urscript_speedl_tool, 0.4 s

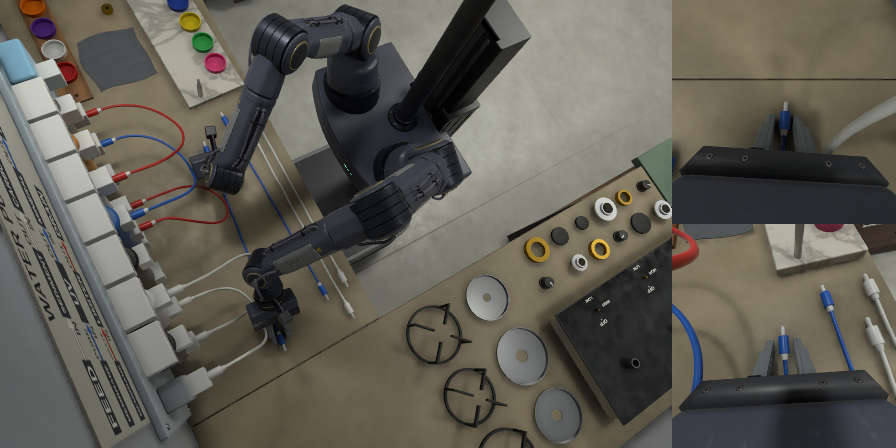R -113 1210 534, -25 76 59, 92 0 39, 26. L 91 1211 68, 26 77 -59, -92 0 -40, 25. Base. Camera 2087, 18 94 28, 98 -18 0

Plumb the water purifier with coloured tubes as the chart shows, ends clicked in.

speedl(in_tool([-0.002, 0.001, 0.001, 0.00, 0.00, 0.00]), a=5) # right
rq_move(254) # right
speedl(in_tool([-0.002, 0.001, 0.001, 0.00, 0.00, 0.00]), a=5) # left
rq_move(254) # left
set_base([0.000, 0.000, 0.000])
